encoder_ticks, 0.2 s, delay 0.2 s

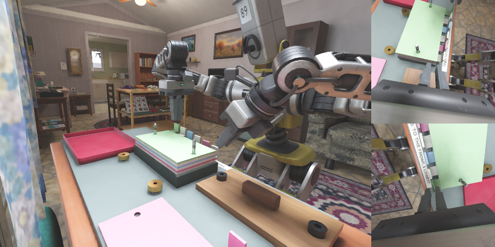R joints 111 36 -90 107 111 -97 -18, 385 -112 123, -1 0 -100, 100 2 -1, 12. L joints 106 59 -95 109 126 -65 -44, 414 127 109, 1 -64 -77, -100 -2 0, 12. Torso joints 236. Base. Camera 741 407 255, -59 -77 -24, -80 60 2
3316,2454,1029,3269,3312,944,1843,12,3249,2721,965,3293,3487,1312,1552,12,236,0,0,2048

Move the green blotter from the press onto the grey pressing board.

3313,2453,1027,3271,3308,947,1844,12,3248,2713,954,3299,3482,1331,1556,12,236,0,0,2048
